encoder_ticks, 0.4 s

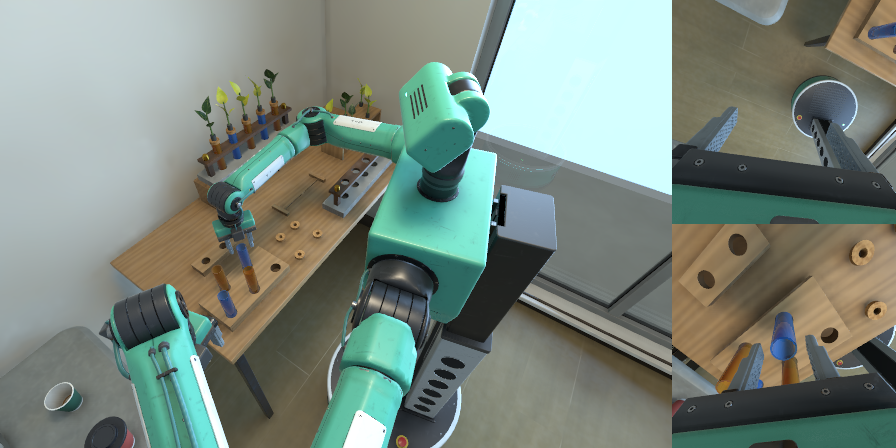R joints 82 14 -92 90 -98 86 -61, 573 25 996, 1 0 -100, -69 -73 -1, 52. L joints 6 92 20 128 108 -108 42, 365 434 1222, 0 0 -100, 0 -100 0, 110. Torso joints 727. Base. Camera 66 548 1852, 23 -62 -75, -94 -35 0
2985,2212,1000,3072,933,3024,1358,52,2111,3096,2274,3509,3277,817,2521,110,727,0,0,2048

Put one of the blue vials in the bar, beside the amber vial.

2969,2209,988,3064,918,3009,1356,12,2111,3095,2274,3509,3277,816,2521,110,727,0,0,2048
